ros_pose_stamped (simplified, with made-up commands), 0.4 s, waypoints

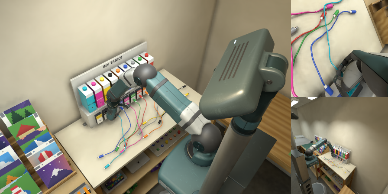R 634 -21 42, 21 -60 -77, 7 80 -60, 0, tips 19 38 106, 19 52 108, 6 44 65. Base. Camera -111 531 1197, 46 -50 -74, -73 -68 1
pose: {position: {x: 0.6342, y: -0.0209, z: 0.0417}, orientation: {x: -0.002, y: 0.942, z: -0.317, w: 0.111}}
gripper: {position: 0.0000}
thumb: {thumb_x: 0.0190, thumb_y: 0.0377, thumb_z: 0.1056}
index: {index_x: 0.0190, index_y: 0.0522, index_z: 0.1081}
middle: {middle_x: 0.0064, middle_y: 0.0441, middle_z: 0.0653}
base: {forward: 0.0000, left: 0.0000, turn_left: 0.000}

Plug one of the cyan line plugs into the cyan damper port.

pose: {position: {x: 0.6498, y: -0.0219, z: 0.0450}, orientation: {x: 0.000, y: 0.941, z: -0.317, w: 0.115}}
thumb: {thumb_x: 0.0198, thumb_y: 0.0523, thumb_z: 0.0975}
index: {index_x: 0.0220, index_y: 0.0378, index_z: 0.0980}
middle: {middle_x: 0.0064, middle_y: 0.0452, middle_z: 0.0638}
